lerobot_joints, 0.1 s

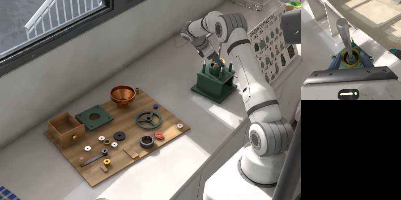R joints 28 53 73 -46 68 -59, 560 -434 181, -38 -55 -74, -82 57 0, 60. Torso joints 536. Base. Camera -281 953 1233, 52 -57 -64, -73 -69 2
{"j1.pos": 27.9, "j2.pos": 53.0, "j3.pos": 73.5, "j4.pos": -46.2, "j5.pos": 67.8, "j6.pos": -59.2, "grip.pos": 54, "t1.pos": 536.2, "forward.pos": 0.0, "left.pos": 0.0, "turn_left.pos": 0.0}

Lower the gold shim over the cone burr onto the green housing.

{"j1.pos": 27.9, "j2.pos": 53.4, "j3.pos": 73.7, "j4.pos": -46.4, "j5.pos": 67.4, "j6.pos": -58.8, "grip.pos": 45, "t1.pos": 536.2, "forward.pos": -0.2, "left.pos": 0.0, "turn_left.pos": 0.0}
